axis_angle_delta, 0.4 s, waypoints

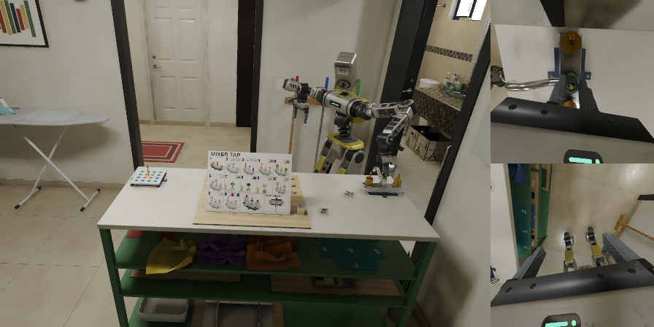R 404 8 263, 0 0 -100, 0 -100 0, 110. L 227 629 120, -20 16 -97, 62 79 0, 25. Base. Camera 1634 1696 927, -40 -81 -44, -90 43 3

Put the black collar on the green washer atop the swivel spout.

left position: 0.0 0.0 -0.9; rotation: 0.48 -0.88 0.00 0.5; gripper: 1.9
base: 0.0 0.0 0.0
